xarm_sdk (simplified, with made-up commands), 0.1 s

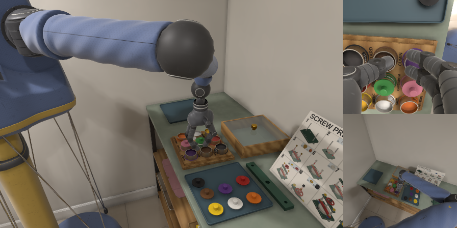R 539 -524 107, 0 1 -100, -90 44 0, 19, tips 0 -22 177, 15 20 178, -15 20 178. Camera -100 -1161 749, 53 70 -47, 77 -63 -6
arm.set_servo_cartesian([538.8, -524.1, 106.8, 179.9, 0.3, -115.9])
arm.set_gripper_position(108)
arm.move_thumb(0.0, -21.9, 176.5)
arm.move_index(15.2, 20.0, 178.4)
arm.move_middle(-15.2, 19.9, 178.1)

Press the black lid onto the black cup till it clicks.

arm.set_servo_cartesian([501.1, -557.5, 101.1, 179.8, 0.1, -116.0])
arm.set_gripper_position(107)
arm.move_thumb(0.0, -21.8, 176.6)
arm.move_index(15.2, 20.8, 178.4)
arm.move_middle(-15.2, 19.8, 178.2)
